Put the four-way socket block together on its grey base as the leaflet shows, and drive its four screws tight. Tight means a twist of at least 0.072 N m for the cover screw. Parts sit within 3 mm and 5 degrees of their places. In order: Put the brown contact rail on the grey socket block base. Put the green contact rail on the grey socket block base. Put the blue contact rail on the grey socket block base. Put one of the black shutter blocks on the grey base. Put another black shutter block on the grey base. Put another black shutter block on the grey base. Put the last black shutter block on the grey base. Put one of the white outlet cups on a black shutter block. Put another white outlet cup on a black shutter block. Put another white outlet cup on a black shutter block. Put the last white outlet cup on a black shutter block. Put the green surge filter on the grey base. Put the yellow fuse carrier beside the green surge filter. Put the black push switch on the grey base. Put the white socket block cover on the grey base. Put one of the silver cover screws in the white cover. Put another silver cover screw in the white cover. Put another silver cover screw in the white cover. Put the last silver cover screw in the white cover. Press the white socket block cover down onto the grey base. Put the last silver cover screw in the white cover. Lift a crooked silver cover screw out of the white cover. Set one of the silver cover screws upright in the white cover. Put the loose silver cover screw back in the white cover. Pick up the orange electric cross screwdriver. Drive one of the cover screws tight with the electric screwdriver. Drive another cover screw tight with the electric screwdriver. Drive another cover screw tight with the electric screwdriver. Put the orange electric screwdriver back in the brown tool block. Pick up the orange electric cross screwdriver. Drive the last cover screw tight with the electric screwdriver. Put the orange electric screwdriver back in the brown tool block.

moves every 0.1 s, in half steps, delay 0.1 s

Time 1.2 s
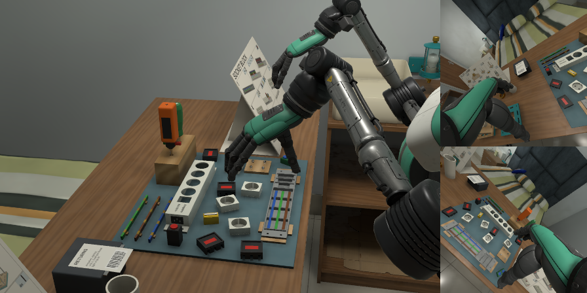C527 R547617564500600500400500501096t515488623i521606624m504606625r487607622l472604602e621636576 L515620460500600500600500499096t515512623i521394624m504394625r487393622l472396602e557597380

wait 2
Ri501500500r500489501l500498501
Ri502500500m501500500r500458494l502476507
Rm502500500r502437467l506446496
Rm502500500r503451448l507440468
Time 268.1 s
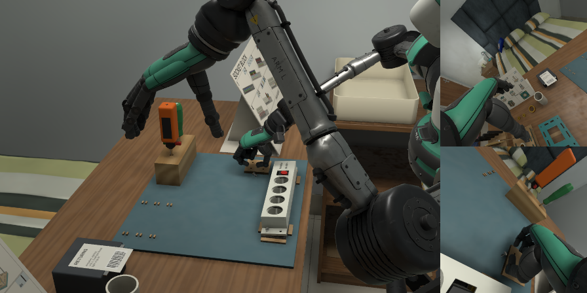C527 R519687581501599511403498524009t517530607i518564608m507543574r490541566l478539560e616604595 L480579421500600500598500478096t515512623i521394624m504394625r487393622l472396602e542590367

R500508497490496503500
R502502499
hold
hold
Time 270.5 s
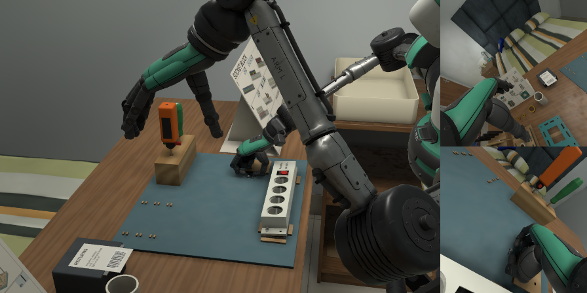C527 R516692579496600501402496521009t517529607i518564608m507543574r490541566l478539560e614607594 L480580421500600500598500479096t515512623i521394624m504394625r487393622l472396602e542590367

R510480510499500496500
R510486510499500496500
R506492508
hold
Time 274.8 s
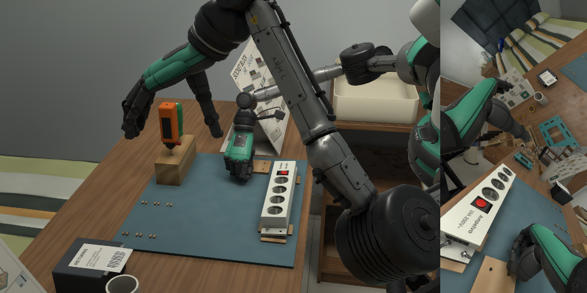C527 R514693577510599505462509408000t517535607i519555608m507543574r490541566l479539560e591613586 L480580420500600500598500479096t515512623i521394624m504394625r487393622l472396602e542589367

Rt500500499m500500498r500500498l500500498
Rt500502499i500498499m500500497r500500497
Rl501500498
hold
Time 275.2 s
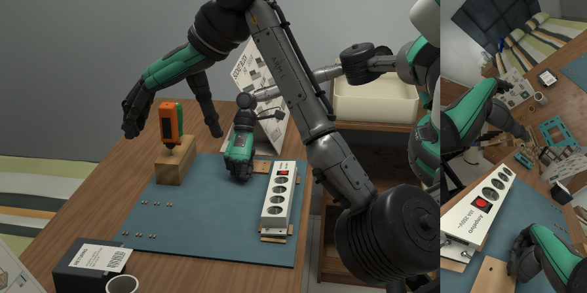C527 R514694577510599505462509408000t517535606i519554607m507544571r490541564l478539558e591613586 L480580421500600500598500479096t515512623i521394624m504394625r487393622l472396602e542589367

hold
R500498500
R500494500
R500486500e501486504
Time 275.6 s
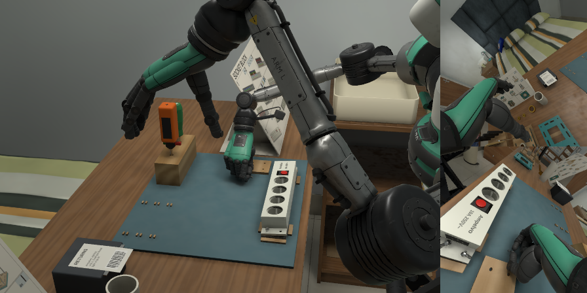C527 R514693577510599505462509408000t517535606i519554608m507543571r490540563l479539557e591613586 L480580420500600500598500479096t515512623i521394624m504394625r487393622l472396602e542589367

R500476500
R500472500500502503500
R503474500500504503500
R503482503502510506500
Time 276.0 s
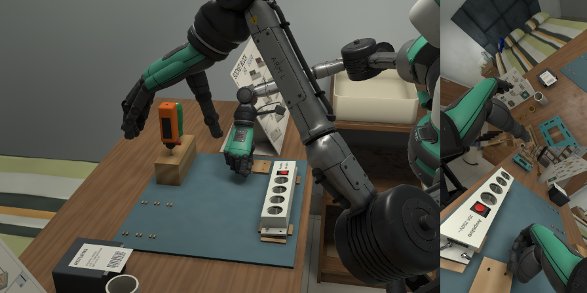C527 R514689577509599505461508408000t517535606i519554608m507543571r490540563l479539557e592610587 L480580420500600500598500479096t515512623i521394624m504394625r487393622l472396602e542590367

R503488503503518510500
R505494506505526512500
R505494506506528513500
R504494507507528515500
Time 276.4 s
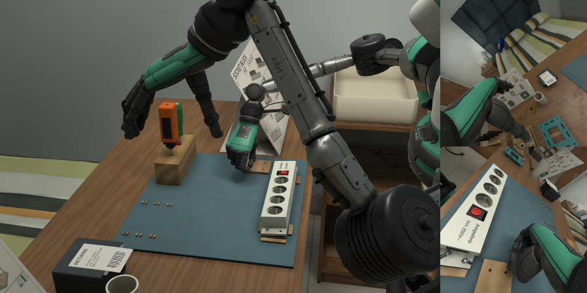C527 R515687578504600507449508414000t517535606i519554608m507543571r490540563l479539557e599608590 L480580421500600500598500478096t515512623i521394624m504394625r487393622l472396602e542590367

R504496507507528515500
R505496506509528514500
R505496506510528512500
R504496505510528512500
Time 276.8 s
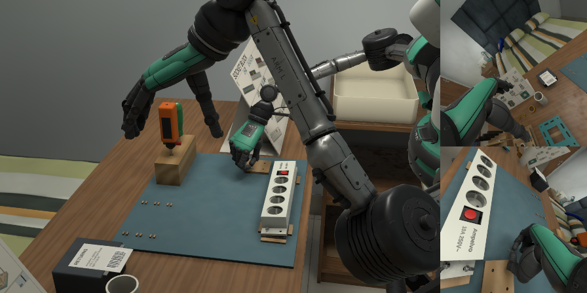C527 R515686579496599513433507427000t517535606i519554608m507543571r490540563l479539557e607606593 L480580421500600500598500478096t515512623i521394624m504394625r487393622l472396602e542590367

R504498505510528512500
R504498505510526512500
R504496505512526511500
R502496506513528510500
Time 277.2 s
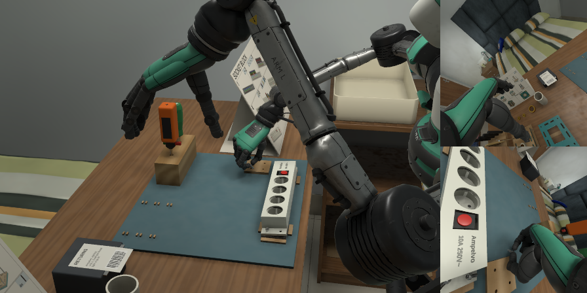C527 R516686580491597522419506441000t517535606i519554608m507543571r490540563l479539557e613604595 L480580420500600500598500479096t515512623i521394624m504394625r487393622l472396602e542590367

R504498505512530508500
R502498506512530508500
R502498506513528510500
R501496504515528509500
